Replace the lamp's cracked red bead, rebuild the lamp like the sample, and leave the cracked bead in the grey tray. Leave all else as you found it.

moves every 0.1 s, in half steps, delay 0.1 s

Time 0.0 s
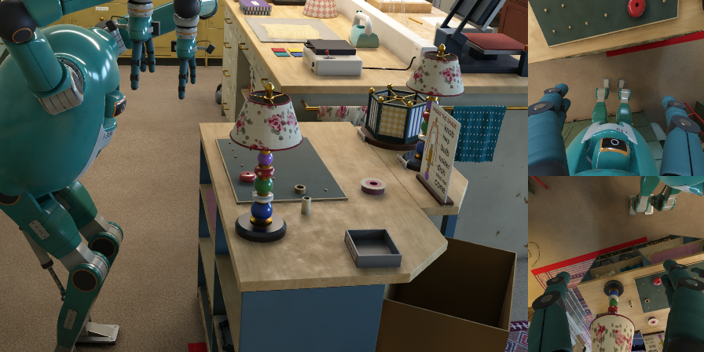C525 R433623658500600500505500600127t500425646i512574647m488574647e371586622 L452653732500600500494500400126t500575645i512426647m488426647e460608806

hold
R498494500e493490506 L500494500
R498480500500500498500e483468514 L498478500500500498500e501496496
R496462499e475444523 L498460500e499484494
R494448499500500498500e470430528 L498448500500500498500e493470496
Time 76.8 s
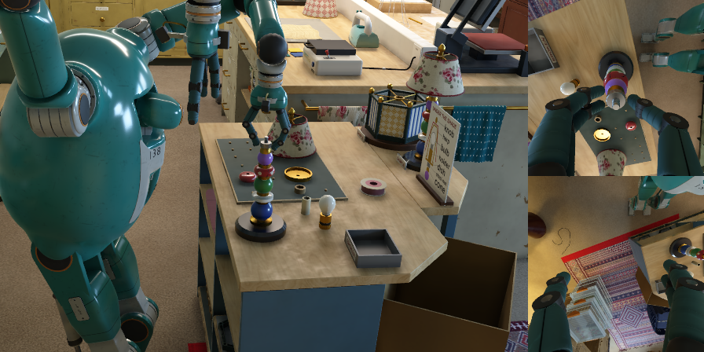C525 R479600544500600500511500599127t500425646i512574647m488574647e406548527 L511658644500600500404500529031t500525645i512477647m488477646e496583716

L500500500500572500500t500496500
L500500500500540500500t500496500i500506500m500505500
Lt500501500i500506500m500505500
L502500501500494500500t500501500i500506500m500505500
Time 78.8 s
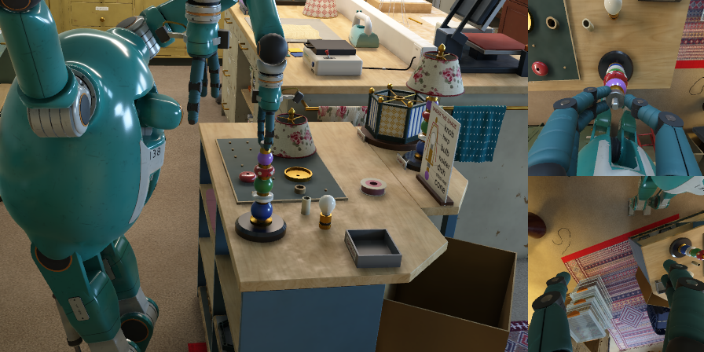C525 R479599544500600500511500599127t500425646i512574647m488574647e406548527 L512658644500600500520500402017t500518645i512485647m488484646e492572712

L501498498500384500500
L501498498500382500500e488472483
L501498498500382500500
L501498498500382500500
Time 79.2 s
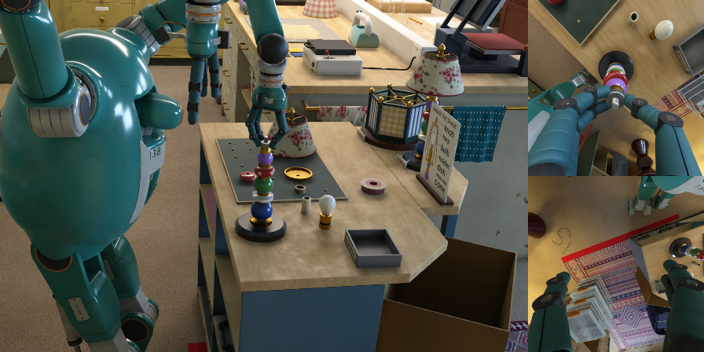C525 R479600544499600500511500599127t500425646i512574647m488574647e406548527 L512658645500600500588500453017t500518645i512485647m488484646e490566708

L501498498498382499500e485472480
L501498498498382499500
L501498498500384500500
L501498498500384500500e482470467
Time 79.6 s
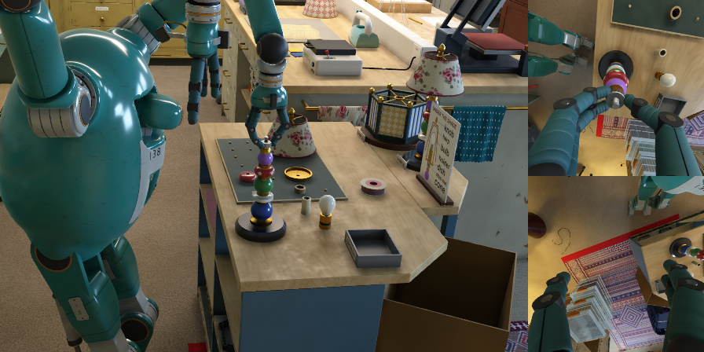C525 R478599544499600500511500599127t500425646i512574647m488574647e406548527 L512658645500600500593500538017t500518645i512485647m488484646e487560704

L499498497500382500500
L499498497500382500500
L501498498499388502500
L501498498500412500500
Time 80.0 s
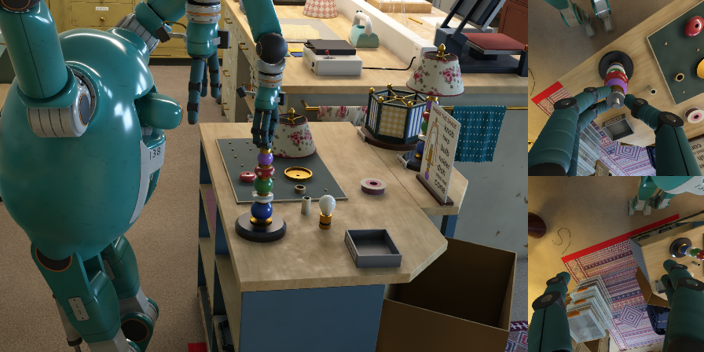C525 R478599544500600500511500599127t500425646i512574647m488574647e406548527 L512658645500600500531500595017t500519645i512485647m488485646e483554697

L501498498500442500500
L501498498500470500500
hold
hold
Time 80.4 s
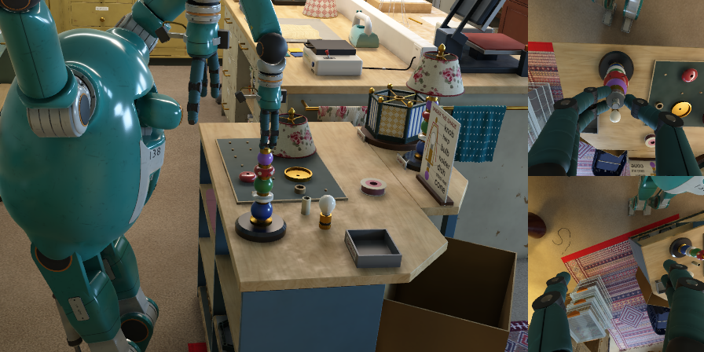C525 R478600544500600500511500599127t500425646i512574647m488574647e406548527 L511658645500600500483500599017t500519645i512485647m488485646e480551693

Lt500487495i500510496m500509497
L501498498500504500500t500496499i500504499m500503499
L501498498500512500500t500501500i500499500m500499500
L501498498500522500500t500502500i500498500m500498500
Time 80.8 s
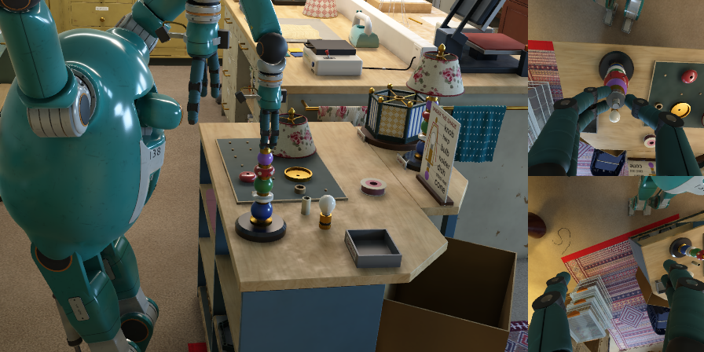C525 R478599544500600500511500599127t500425646i512574647m488574647e406548527 L512658645500600500484500599018t500520645i512485647m488484646e480551693

L500498500500542500500t500502500i500497500m500496500
L500500500500566500500t500503500i500496500m500496500
L502502501500588500500t500503499i500493500m500495500
L502502501500604500500t500503500
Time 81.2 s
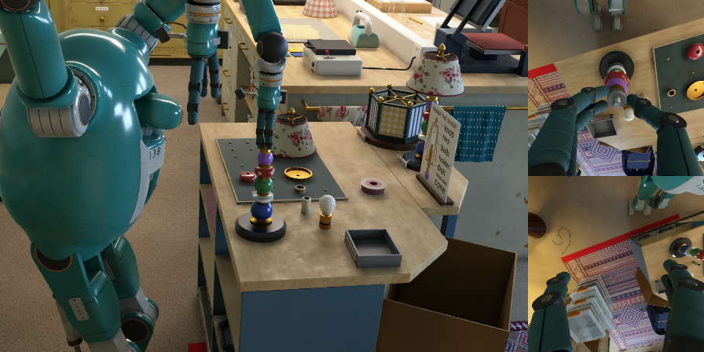C525 R478600544500600500511500599127t500425646i512574647m488574647e406548527 L512657645500600500523500597026t500524646i512481647m488480646e482553696

L500500500500610500500t500501500m500497500
L500500500500612500500t500499500
L500500500498614499500t500499500e514526527
L502500501498614499500
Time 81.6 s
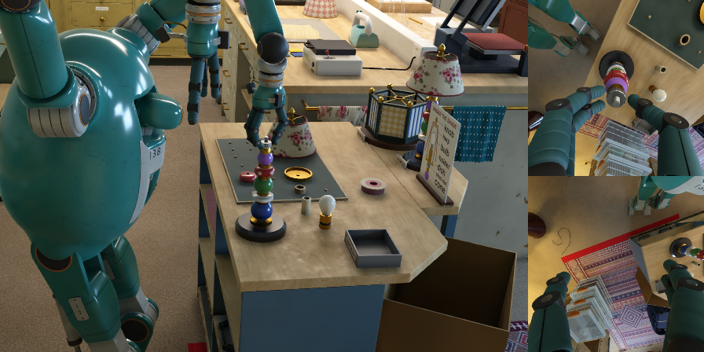C525 R479600544500600500511500599127t500425646i512574647m488574647e406548527 L512657645499600500587501549031t500525645i512476647m488477646e486559703

L500500500501612498500
L500500500501612498500
L501500498500614500500e512524517
L500500500500612500500
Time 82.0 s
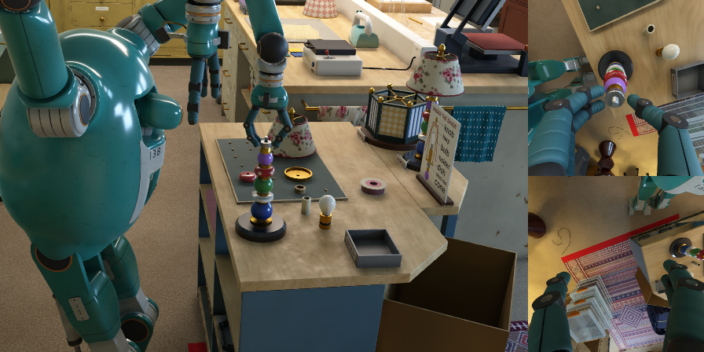C525 R479600544500600500511500599127t500425646i512574647m488574647e406548527 L512657644500600500595500468031t500525645i512476647m488477646e489565708

L498500499500612500500
L498500499500612500500e509522513
L498502499500612500500
L500500500500614500500
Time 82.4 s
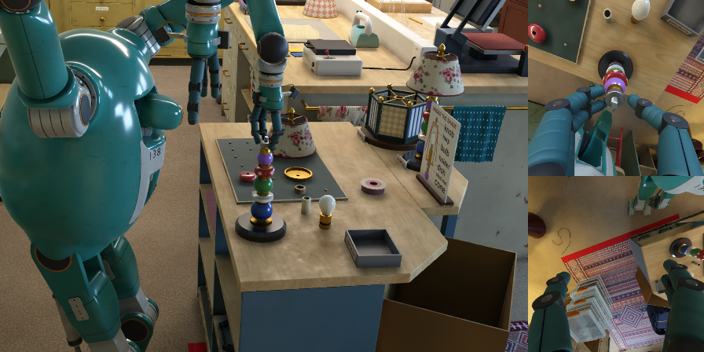C525 R479600544500600500511500599127t500425646i512574647m488574647e406548527 L512657644500600500539500408031t500525645i512476647m488477646e492570711

L500500500498614499500e506520512
L500500500498614499500
L497500501500612500500
L497502501500612500500e507518508
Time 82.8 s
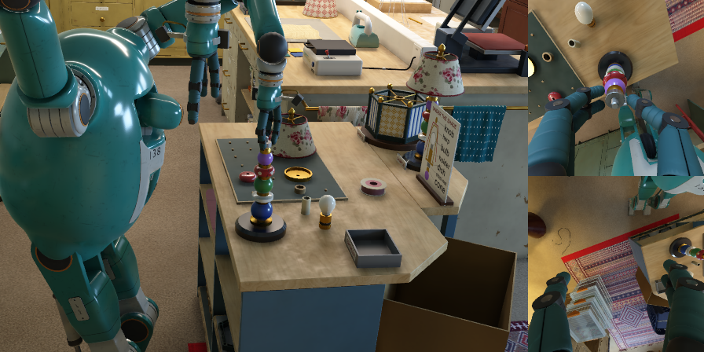C525 R478600544500600500511500599127t500425646i512574647m488574647e406548527 L511657644500600500448499415031t500525645i512476647m488477646e494576714

L500500500500612500500
L500500500500614500500
L500498500500614500500e504516506
L499500502500614500500
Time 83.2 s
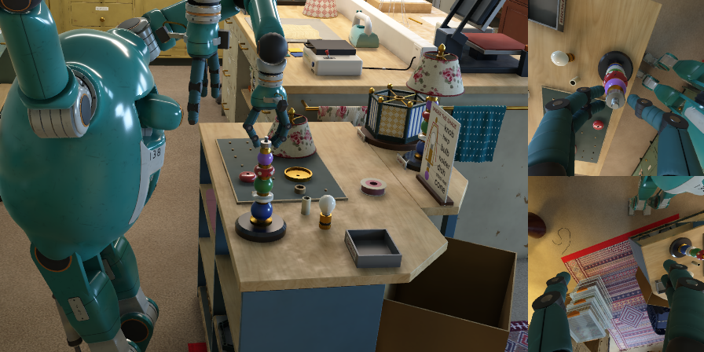C525 R479600544499600500511500599127t500425646i512574647m488574647e406548527 L511657644499600500402499483031t500525645i512476647m488477646e495580716

L499500502500612500500
L501504503500608500500t500496500i500505499m500503500e504516506
L502500501500594500500m500504500
L500498500500572500500t500495500i500505500m500504500
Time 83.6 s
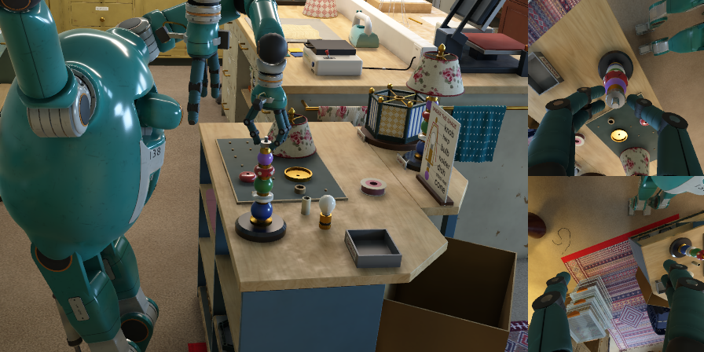C525 R479600544499600500511500599127t500425646i512574647m488574647e406548527 L512657645500600500414500551028t500523645i512478646m488478646e496583717

L498500499500540500500t500495500i500504500m500504500
Lt500501500i500504500m500504500
L503500499500494500500t500501500i500505500m500504500
L503500499500482500500t500498500i500501500m500499500
